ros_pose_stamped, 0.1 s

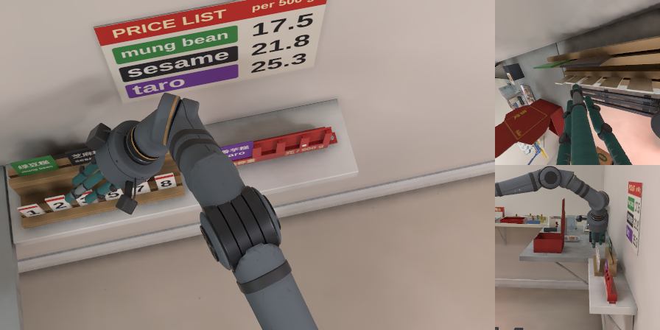R 703 355 117, 7 65 -75, 46 -69 -56, 30. Base. Camera 247 193 1300, 33 -11 -94, -31 -95 1
pose: {position: {x: 0.7033, y: 0.3546, z: 0.1170}, orientation: {x: -0.913, y: -0.207, z: -0.116, w: 0.332}}
gripper: {position: 0.0303}
base: {forward: 0.0000, left: 0.0000, turn_left: 0.000}

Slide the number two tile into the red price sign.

pose: {position: {x: 0.7055, y: 0.3739, z: 0.1100}, orientation: {x: -0.912, y: -0.207, z: -0.120, w: 0.333}}
